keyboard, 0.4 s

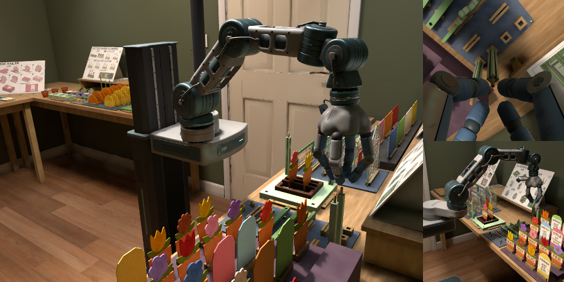R 283 343 738, 3 99 -10, 81 -8 -59, 22, tips 0 -21 157, 20 0 157, 0 21 157, -21 0 157. Base. Camera 552, -1 32 95, 100 4 0

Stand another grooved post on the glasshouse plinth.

> d1 f22 k2 e1 j6
